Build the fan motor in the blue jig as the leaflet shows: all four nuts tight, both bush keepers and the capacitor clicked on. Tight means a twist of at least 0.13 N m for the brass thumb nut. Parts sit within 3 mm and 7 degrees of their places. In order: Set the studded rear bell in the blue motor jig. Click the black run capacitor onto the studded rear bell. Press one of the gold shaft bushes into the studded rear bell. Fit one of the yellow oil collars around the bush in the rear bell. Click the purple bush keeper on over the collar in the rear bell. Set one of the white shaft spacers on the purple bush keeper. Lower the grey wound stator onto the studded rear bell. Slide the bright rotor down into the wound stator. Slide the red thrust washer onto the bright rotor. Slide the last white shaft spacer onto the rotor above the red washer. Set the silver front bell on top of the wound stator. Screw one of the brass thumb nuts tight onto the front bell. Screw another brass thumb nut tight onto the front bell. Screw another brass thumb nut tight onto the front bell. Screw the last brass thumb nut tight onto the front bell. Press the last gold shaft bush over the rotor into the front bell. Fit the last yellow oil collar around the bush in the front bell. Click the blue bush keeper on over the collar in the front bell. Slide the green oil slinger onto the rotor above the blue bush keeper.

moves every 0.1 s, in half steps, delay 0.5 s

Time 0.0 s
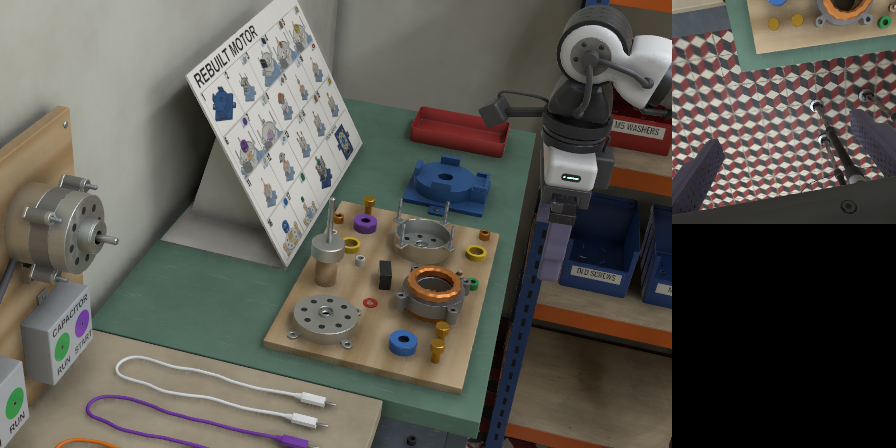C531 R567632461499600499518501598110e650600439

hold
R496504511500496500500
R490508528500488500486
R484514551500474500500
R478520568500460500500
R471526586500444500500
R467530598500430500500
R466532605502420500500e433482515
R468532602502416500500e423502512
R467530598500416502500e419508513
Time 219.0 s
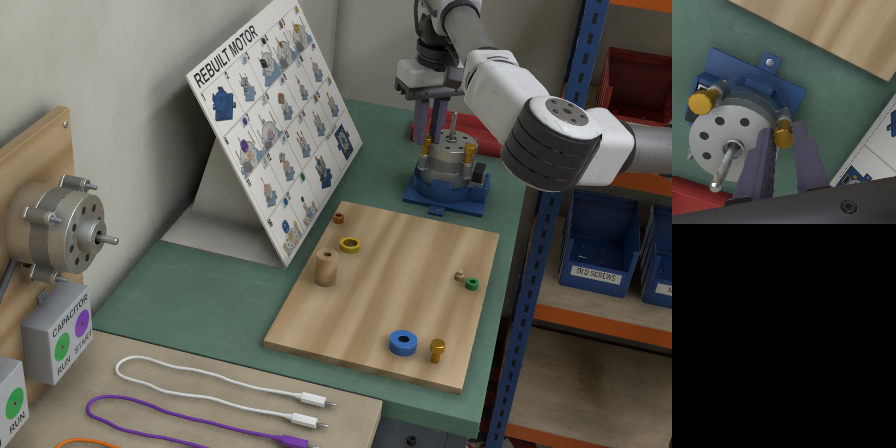C531 R547657573500600500404500472016e569612486

R500500500500540500500
R500500500500488500500
hold
R500500500500482500500
hold
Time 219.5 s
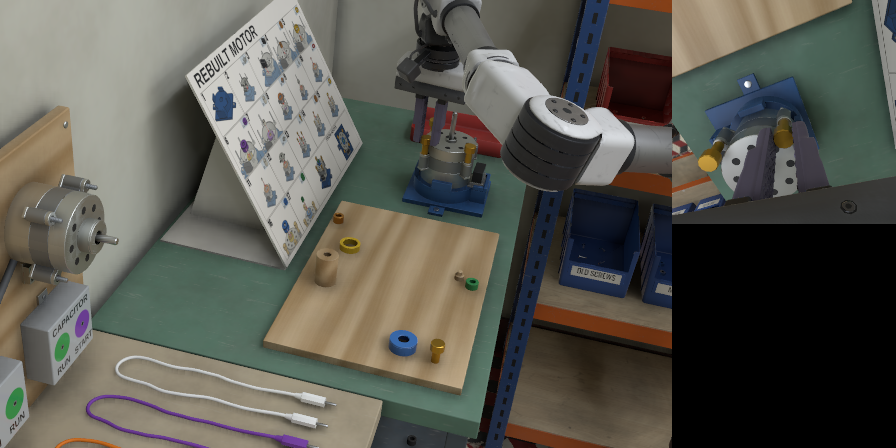C531 R547657573500600500410500543016e569612486

hold
R500500500500524500500
R500500500500552500500
R500500500500566500500
R500500500500564500500
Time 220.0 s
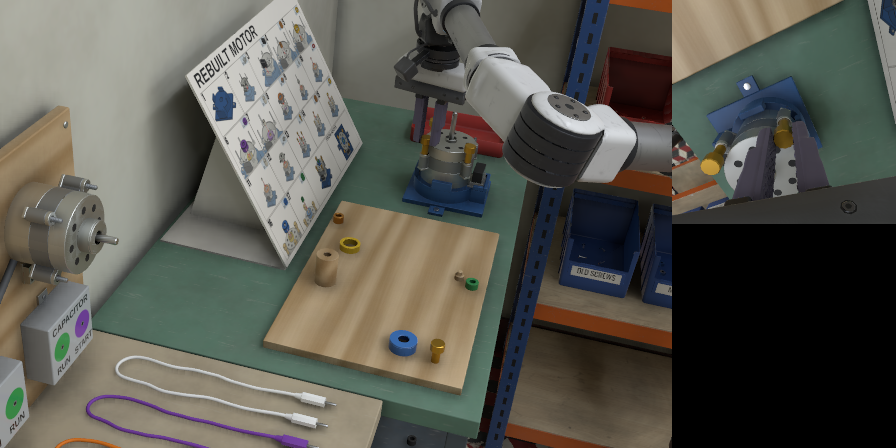C531 R547657573500600500411500545016e569611486

R500500500500548500500
R500500500500532500500
R500500500500524500500e502492500
R500500500500498500500e500500500
hold
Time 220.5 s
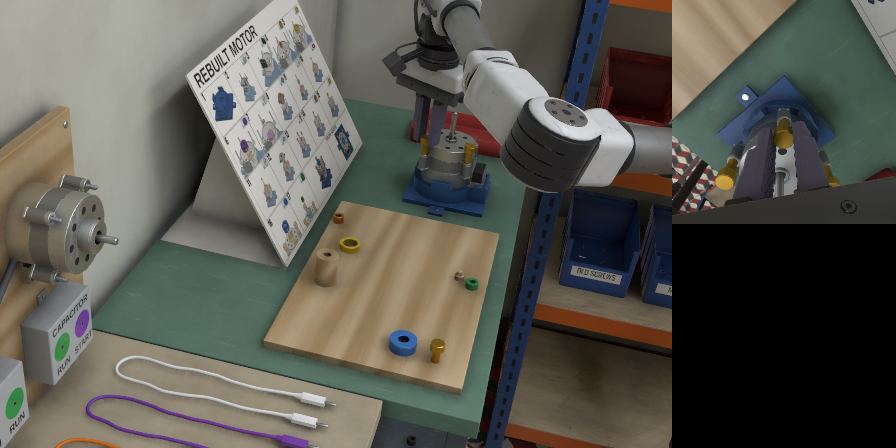C531 R547657573500600500431499572017e569613487

hold
hold
hold
R500500500500500500510
R500500500500500500509
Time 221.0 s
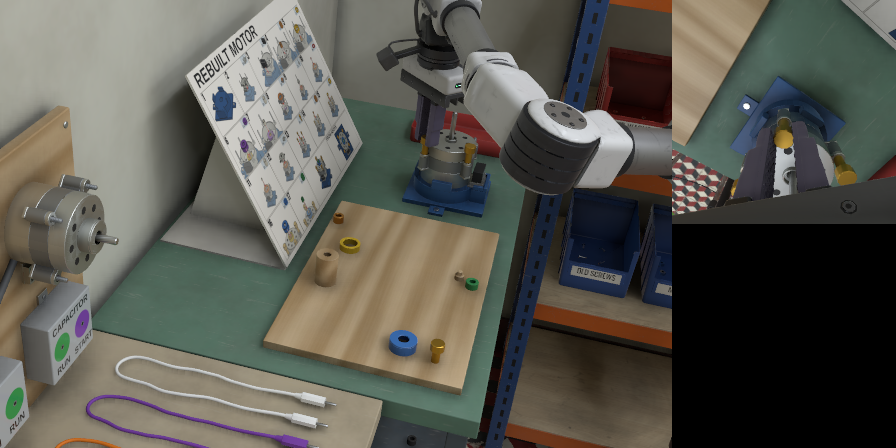C531 R547657573499600500444499583016e569613486

hold
hold
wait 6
R500482500e506472499
R499466494500496500505e513450494
R499468466500488500500e526456470
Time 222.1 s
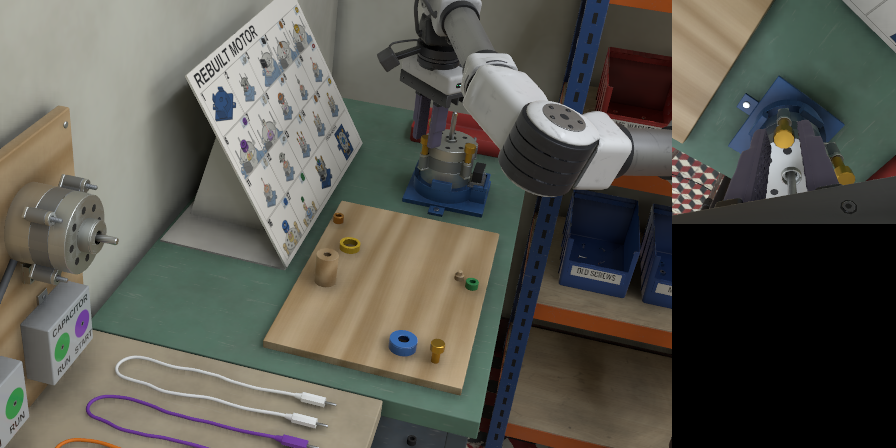C531 R547657573499600500443499582025e568614487

R497482432500478500500e536482444
R496492401500468500500
R496496387500458500500
R497500379500450500500
R497502377500446498500
R496500375500442498500
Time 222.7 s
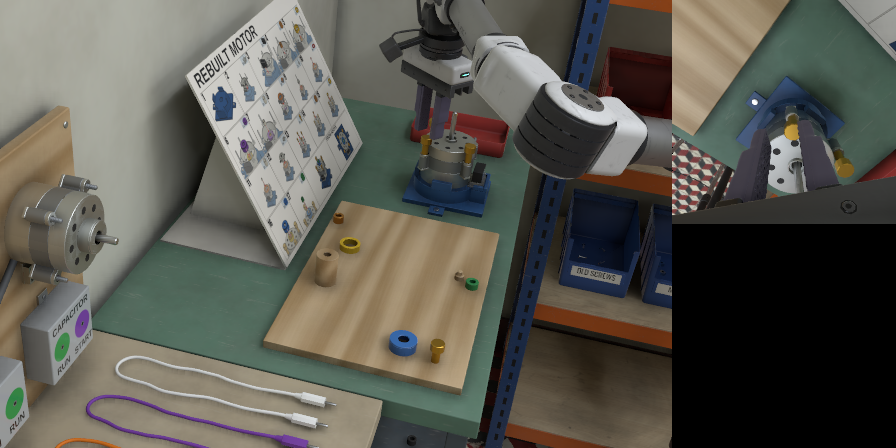C531 R547652568500600500439499579025e571607484

R494500375500440500500
R494500375498438500500
R496500375498438500500
R496498375498438500500
R497500377500438500500
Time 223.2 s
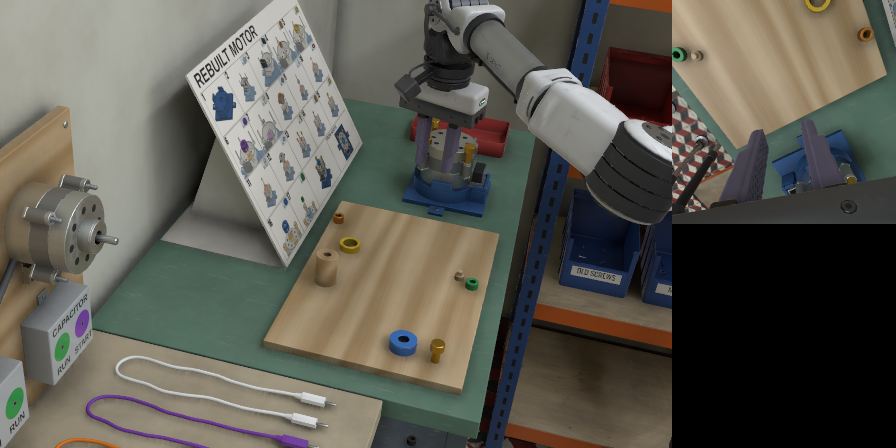C531 R546651538500600501412499548030e587607463

R495502377500440498500
R495504377500442498500
R495512381498446500500
R497522389498450500500
R497536407498460500500
